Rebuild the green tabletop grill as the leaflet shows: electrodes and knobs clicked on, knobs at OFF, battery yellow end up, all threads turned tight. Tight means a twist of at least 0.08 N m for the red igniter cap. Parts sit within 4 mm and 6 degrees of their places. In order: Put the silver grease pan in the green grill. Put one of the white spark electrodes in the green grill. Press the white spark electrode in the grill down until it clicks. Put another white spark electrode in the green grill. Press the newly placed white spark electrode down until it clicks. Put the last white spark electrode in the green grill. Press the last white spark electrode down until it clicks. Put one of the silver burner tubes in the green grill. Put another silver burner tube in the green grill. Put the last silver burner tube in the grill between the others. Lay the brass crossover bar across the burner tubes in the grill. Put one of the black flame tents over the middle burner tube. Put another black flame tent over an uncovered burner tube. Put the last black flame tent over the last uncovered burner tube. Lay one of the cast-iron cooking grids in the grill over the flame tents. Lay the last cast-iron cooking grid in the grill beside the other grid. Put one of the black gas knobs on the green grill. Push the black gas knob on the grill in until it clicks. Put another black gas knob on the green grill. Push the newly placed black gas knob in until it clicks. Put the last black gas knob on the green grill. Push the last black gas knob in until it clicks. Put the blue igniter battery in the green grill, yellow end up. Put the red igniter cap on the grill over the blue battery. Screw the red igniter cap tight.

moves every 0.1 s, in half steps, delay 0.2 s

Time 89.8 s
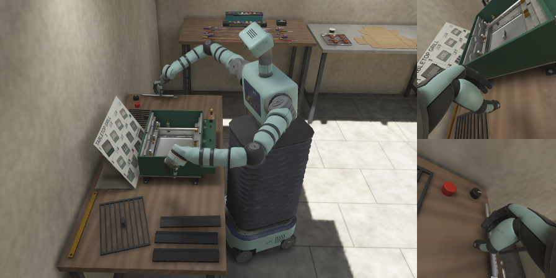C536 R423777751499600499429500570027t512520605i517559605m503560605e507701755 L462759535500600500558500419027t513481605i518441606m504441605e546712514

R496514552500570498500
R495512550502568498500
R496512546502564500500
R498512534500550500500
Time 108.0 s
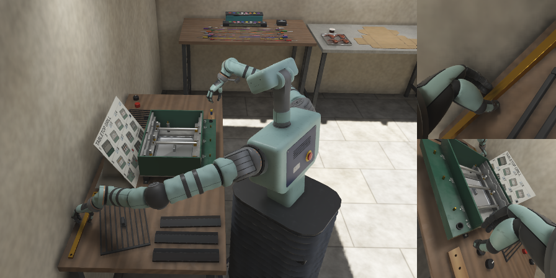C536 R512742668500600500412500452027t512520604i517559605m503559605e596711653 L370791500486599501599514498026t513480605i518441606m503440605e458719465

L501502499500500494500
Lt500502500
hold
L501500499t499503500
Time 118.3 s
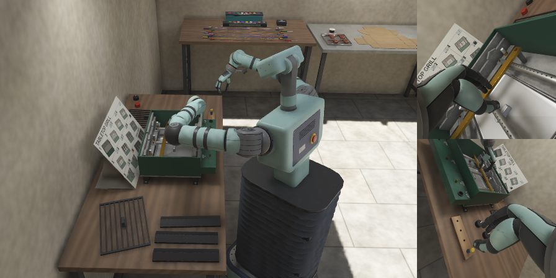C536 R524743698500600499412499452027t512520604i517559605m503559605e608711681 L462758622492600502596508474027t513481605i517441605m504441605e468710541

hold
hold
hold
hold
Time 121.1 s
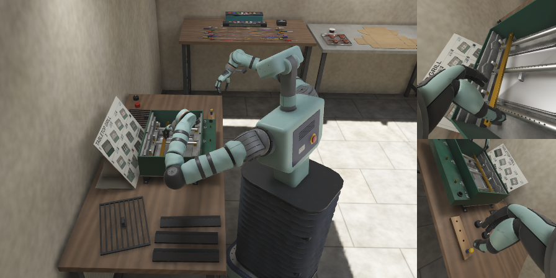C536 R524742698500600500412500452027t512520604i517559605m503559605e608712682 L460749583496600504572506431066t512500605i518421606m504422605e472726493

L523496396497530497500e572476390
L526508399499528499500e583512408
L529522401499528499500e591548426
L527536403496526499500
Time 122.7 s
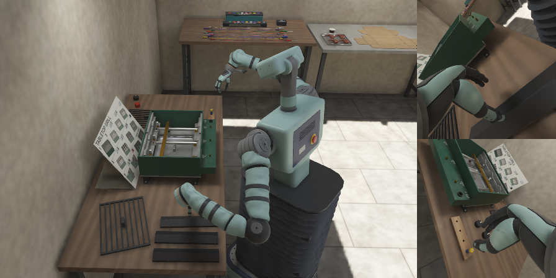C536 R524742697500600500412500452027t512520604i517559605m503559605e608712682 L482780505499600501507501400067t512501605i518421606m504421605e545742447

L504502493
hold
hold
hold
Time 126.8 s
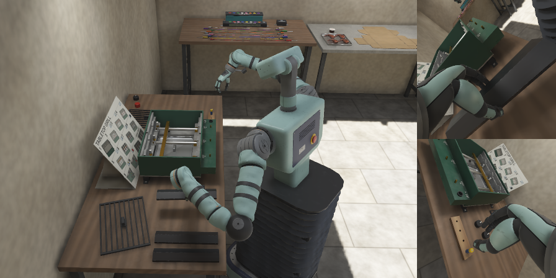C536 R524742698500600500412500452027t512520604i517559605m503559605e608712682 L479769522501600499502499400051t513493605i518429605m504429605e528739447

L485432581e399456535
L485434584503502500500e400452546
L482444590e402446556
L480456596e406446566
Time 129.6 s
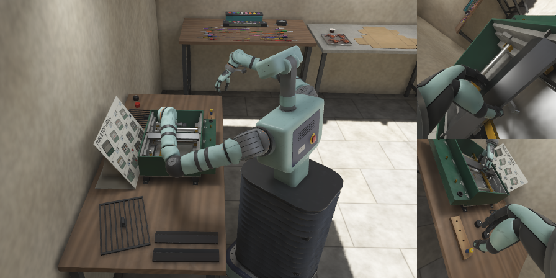C536 R524742698500600500412500452027t512520604i517559605m503559605e608712682 L459761613500600500498500400051t512493605i518429605m504429605e470734520

L501504499
hold
hold
L501500499500498500500t501493500i499504500m500503500
Lt500499500i500500501m500501500
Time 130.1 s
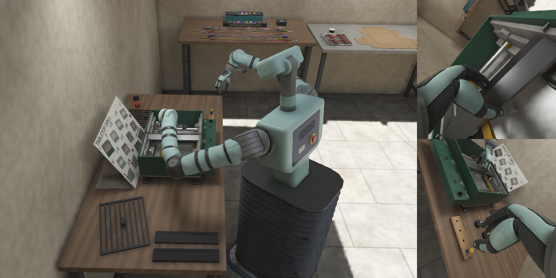C536 R524742698500600500412500452027t512520604i517559605m503559605e608712682 L459763613499600500498500400051t512493605i518429605m504429605e471735520

L501498499t500501500i500499500m500499500
L500494497t500502500i500498500m500498500
L500476497t500502500m500497500
L503458494t500503500i500497500m500497500
L508454474500502500500t500505500i500494500m500495500
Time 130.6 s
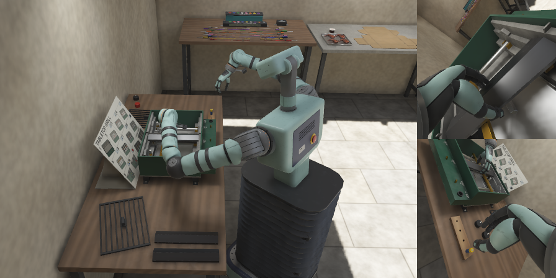C536 R524742698500600500412500452027t512520604i517559605m503559605e608712682 L459763613499600500499500400055t512495605i518428606m504427605e471735520

L511460447
L514468420m500497500
L516474400
L519480392500500497500m500499500
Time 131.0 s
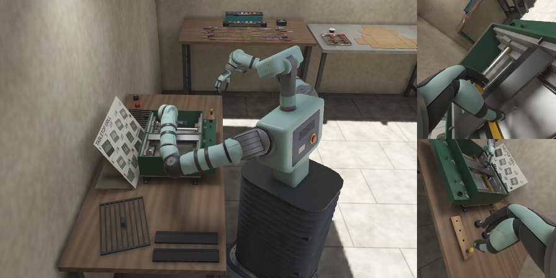C536 R524742698500600500412500452027t512520604i517559605m503559605e608712682 L460755608499600500498500400064t512499605i518422606m504423605e469730515

L521482389e523476396
L520484387e531472393
L518486389e540462392
L518490389e550454396
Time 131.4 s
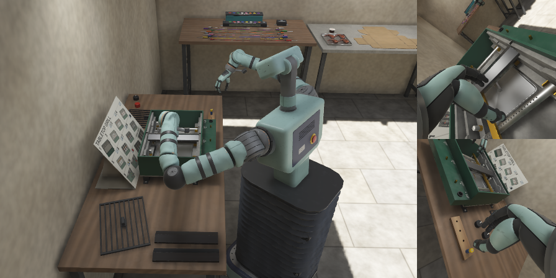C536 R524742697500600500412500452027t512520604i517559605m503559605e608711682 L464750585499600501498501400066t512500605i518421606m504421605e472725492

L521494389e563460400
L523504390e573484407
L521514392e579514421
L520526393e587538430
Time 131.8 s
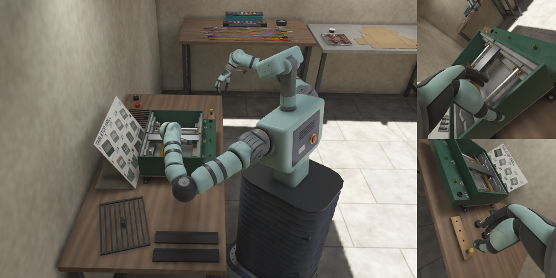C536 R524742698500600500412500452027t512520604i517559605m503559605e608712682 L467748561499600501498501400067t512500605i518421606m504421605e483716468

L519536395e591548443
L517542396e596550452
L517546399
L519548400
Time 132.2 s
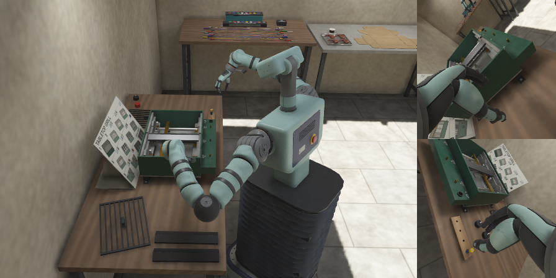C536 R524742697500600500412500452027t512520604i517559605m503559605e608712682 L472754539500600501498501400067t512500605i518421606m504421605e503724452

L517548399
L517546399
L520548399
L520548399e575516496
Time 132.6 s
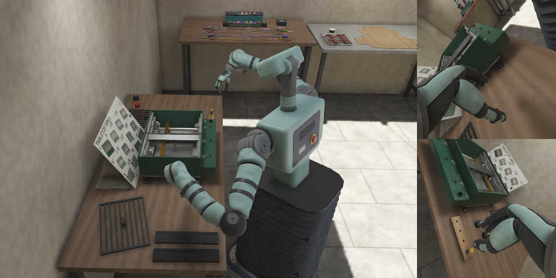C536 R524742697500600500412500452027t512520604i517559605m503559605e608712682 L475765517500600501498501400067t512500605i518421606m504421605e525732445

L517548399e562514500
L518548402499500499500e552510502
L516544409e541506503
L514534426e528508505
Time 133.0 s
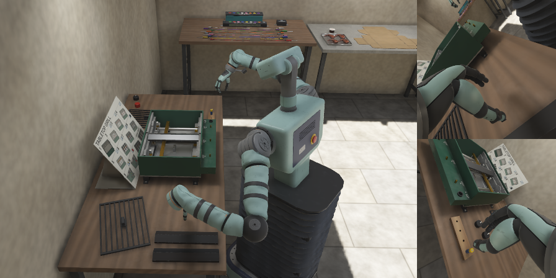C536 R524742697500600500412500452027t512520604i517559605m503559605e608712682 L479775495500600501498501400067t512500605i518421606m504421605e542736443

L511522450
L508510474
L504502490
hold
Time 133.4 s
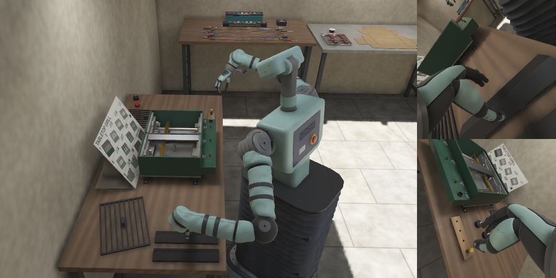C536 R524742697500600500412500452027t512520604i517559605m503559605e608712682 L482783480500600501498501400067t512500605i518421606m504421605e549738444

hold
L494508500
L489518500497498500500
L494524500
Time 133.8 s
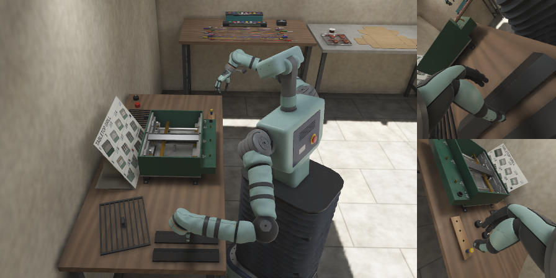C536 R524742697500600500412500452027t512520604i517559605m503559605e608712682 L482784479500600500498500400067t512500605i518421606m504421605e549738444

L500522500
L503520500
L503518500
L501510499
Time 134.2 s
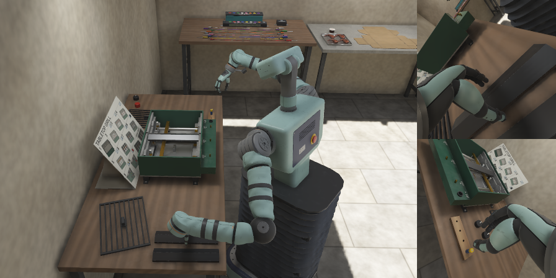C536 R524742697500600500412500452027t512520604i517559605m503559605e608712682 L480789479501600499499499400067t512500605i518421606m504421605e548741446

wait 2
Lt500496500i500503500m500505501
hold
Lt500496500i500503500m500505500
Lt500496500i500503500m500505500
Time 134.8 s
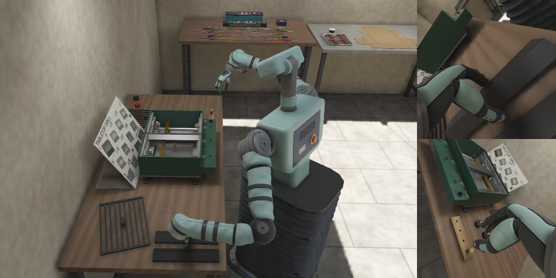C536 R524742698500600500412500452027t512520604i517559605m503559605e608712682 L480792479500600499499499400066t512500605i518422606m504421605e548742447

L501500499t500496500i500503500m500505500
Lt500496500i500503500m500505500
Lt500499500i500503500m500505500
Lt500501500i500504500m500505500
Lm499500500
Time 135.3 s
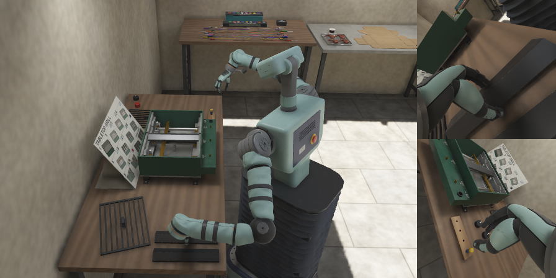C536 R524742698500600500412500452027t512520604i517559605m503559605e608712682 L480792479500600499499499400055t513494605i518427606m504427605e548742447

Lt500497500i500499500m500501500
Lt501490500i500502500m500502500
Lt501485499i500505500m500504500
L500488500t501486499i500507500
L501470501t500486499i500509499m500507499
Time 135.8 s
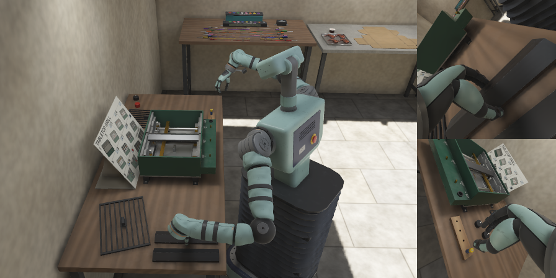C536 R524742697500600500412500452027t512520604i517559605m503559605e608712682 L480792479500600499499499400053t513493605i518428606m504428605e548742447

L498456520i500510499
L492450547
L487448570
L485446584e455494499
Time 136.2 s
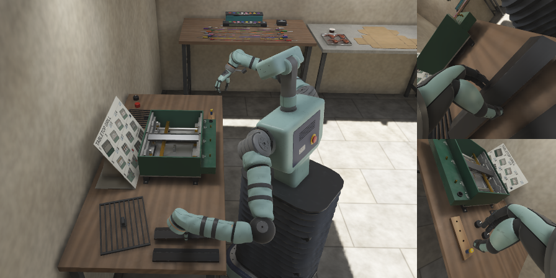C536 R524742697500600500412500452027t512520604i517559605m503559605e608712682 L479785482500600499499499400051t513492605i518429605m503428605e547739445

L484446588e445494501
L482446590
L484444591
L485444590
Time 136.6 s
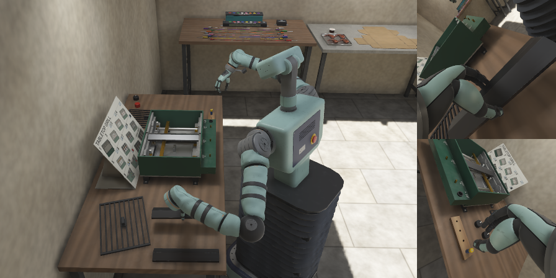C536 R524742697500600500412500452027t512520604i517559605m503559605e608712682 L476774500501600498499498400051t512493605i518429605m503428605e538737444

L484444588
L482444590
L482444590e409472530
L484444591
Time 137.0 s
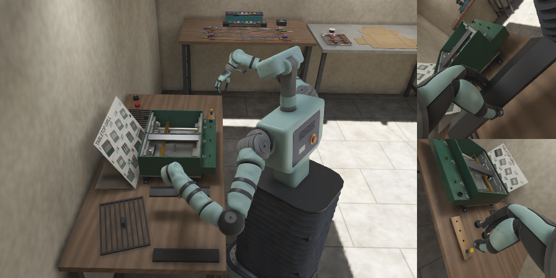C536 R524742697500600500412500452027t512520604i517559605m503559605e608712682 L472763520501600498499498400051t512493605i518429605m503428605e521731446

L484446591
L482448593503502503500
L482456595
L480466598503500500500e419458570
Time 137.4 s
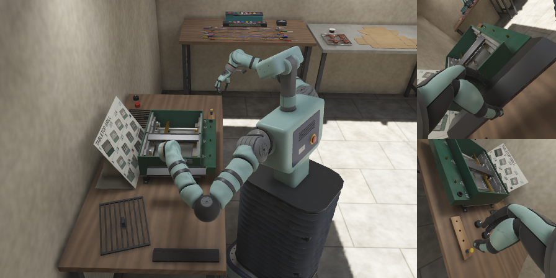C536 R524742697500600500412500452027t512520604i517559605m503559605e608712682 L468754538501600498499498400051t512493605i518429605m503428605e501722453

L478476600e425484578
L478486600e431514589
L480494598
L481498597
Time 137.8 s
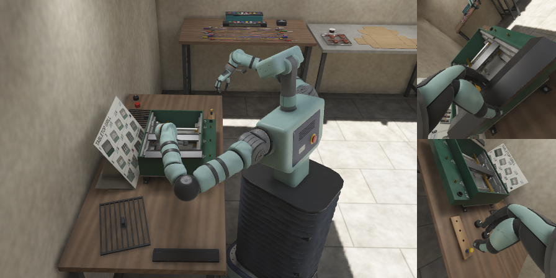C536 R524742698500600500412500452027t512520604i517559605m503559605e608712682 L463747562501600498498498400051t512493605i518429605m503428605e483713468

L486506577
L495514547
L498514520
L500506506
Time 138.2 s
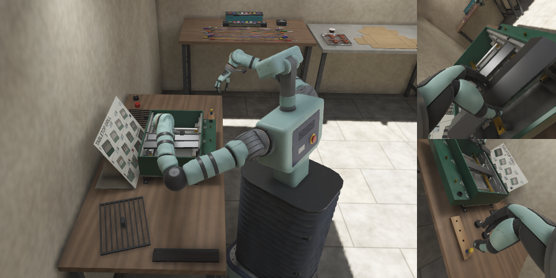C536 R524742698500600500412500452027t512520604i517559605m503559605e608712682 L459749580501600499498499400051t512493605i518429605m503428605e473719487

hold
hold
hold
L499510499499500504500
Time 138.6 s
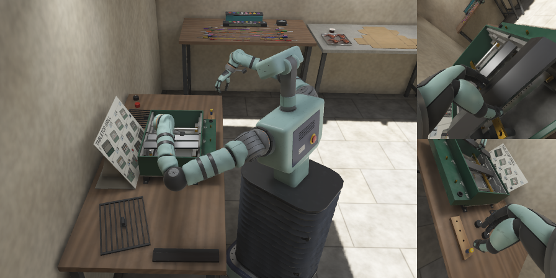C536 R524742697500600500412500452027t512520604i517559605m503559605e608712682 L459750582501600499498499400051t512493605i518429605m503428605e472722489

L497524500499498507500
L499534501500498506500
L501536499
L503530497
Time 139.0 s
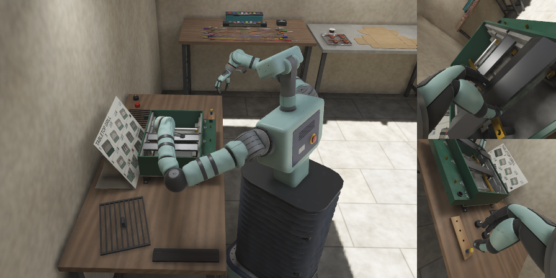C536 R524742698500600500412500452027t512520604i517559605m503559605e608712682 L458755582498600499499499400051t512493605i518429605m503428605e472723489

L501518499
L501514499
L503512500
L503506500
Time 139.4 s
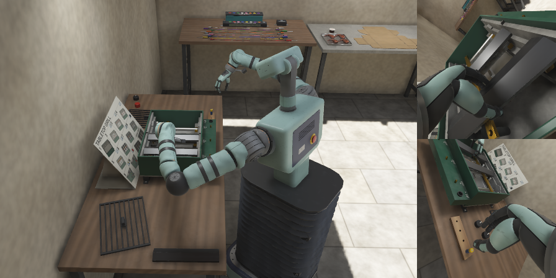C536 R524742698500600500412500452027t512520604i517559605m503559605e608712682 L458761582497600499499499400051t512493605i518429605m503428605e474728489

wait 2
Lt501493500i500504500m500503500
Lt501500500i500500501m500501500
Lt500501500i500499500m500499500
L501494499t500501500i500499500m500498500
L501476499t500502500i500498500m500497500
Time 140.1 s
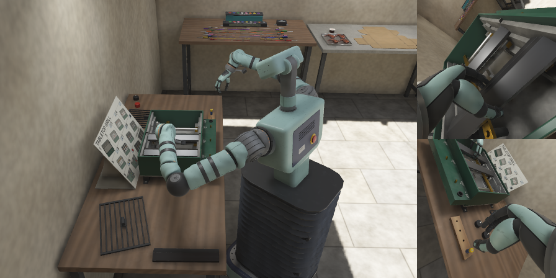C536 R524742698500600500412500452027t512520604i517559605m503559605e608712682 L458763582497600499499499400053t513494605i518428606m503428605e474729489

L503456497t500502500i500497500m500497500
L504446490t500506500i500494500m500495500
L506444476t500505500e498472487
L512454449m500497500
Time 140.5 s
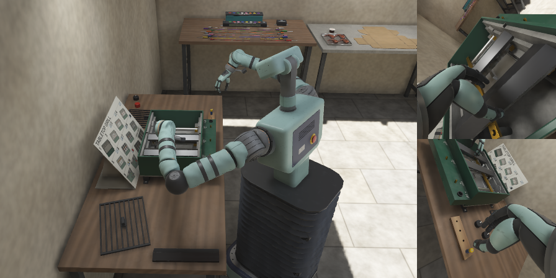C536 R524742698500600500412500452027t512520604i517559605m503559605e608712682 L458757582497600499499499400058t513496605i518426606m503425605e473726489

L517470417
L519482403m500499500
L520492399500500497500e555454414
L522502397e565474418
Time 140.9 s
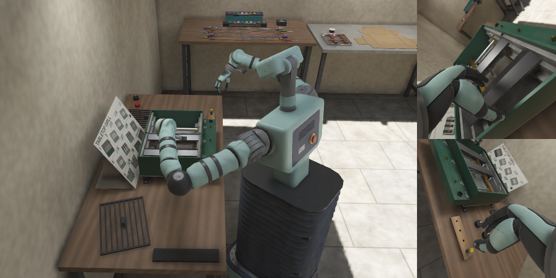C536 R524742698500600500412500452027t512520604i517559605m503559605e608712682 L460749569497600499499499400067t513500605i518421606m503421605e477717478

L523510399e571510427
L522518397
L520526396
L522532397
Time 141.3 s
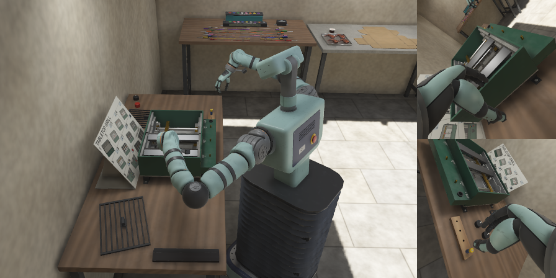C536 R524742698500600500412500452027t512520604i517559605m503559605e608712682 L465750547497600500499500400067t513501605i518421606m503421605e491713460

L522536397
L520536399499500499500
L520536402
L520538402
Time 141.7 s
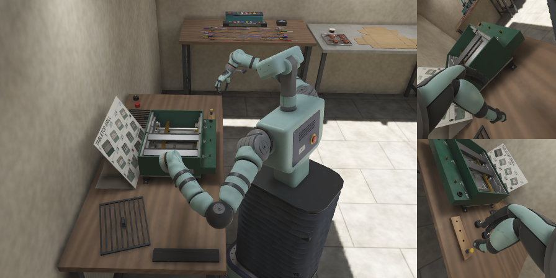C536 R524742697500600500412500452027t512520604i517559605m503559605e608712682 L469757525498600500499500400067t513501605i518421606m503421605e511724448

L520538399
L520536399497500497500e573516489
L520538399
L520538399499500499500
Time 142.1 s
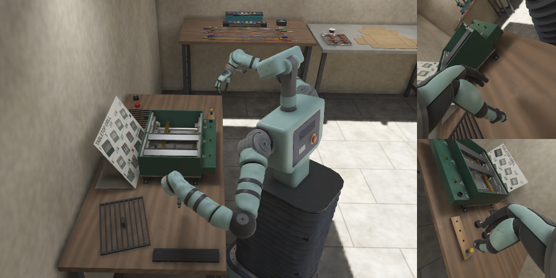C536 R524742697500600500412500452027t512520604i517559605m503559605e608712682 L473766504498600500499500400067t513501605i518421606m503421605e530729442

L522538400
L522536400
L522536400
L520536404499500499500
